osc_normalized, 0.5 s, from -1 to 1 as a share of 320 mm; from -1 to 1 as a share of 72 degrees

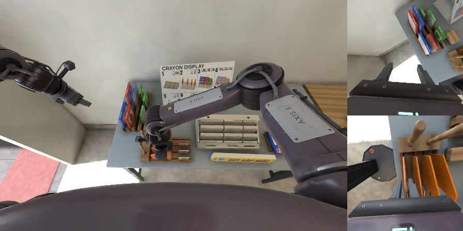R 333 51 108, 0 0 -100, 100 -1 0, 18. L 511 398 291, 38 1 -93, -53 -82 -22, 66. Base. Head 0 57. Camera 125 3 765, 54 0 -84, 0 -100 0

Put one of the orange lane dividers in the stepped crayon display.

[0.001, 0.000, 0.038, 0.000, 0.000, 0.000, 1.00, 0.000, 0.000, 0.000, 0.000, 0.000, 0.000, -0.20, 0.000, 0.000, 0.000, 0.000, 0.000]
